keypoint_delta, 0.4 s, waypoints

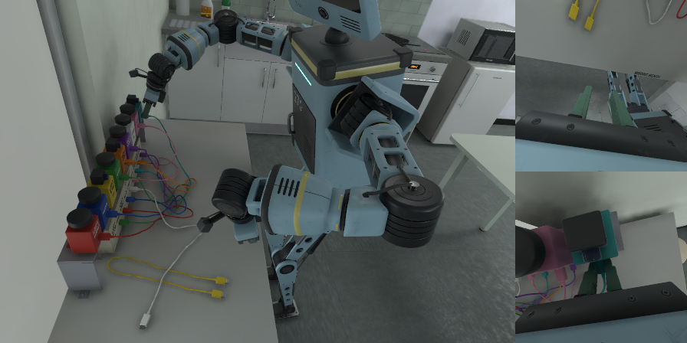R -358 635 1101, -35 94 -3, -11 -1 99, 15. L 60 598 521, 26 91 33, -21 -29 94, 34. Base. Camera 798, 8 62 78, 99 -13 0

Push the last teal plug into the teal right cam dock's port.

R499500499497500514500500484 L498501500501499500501499500 B500500500
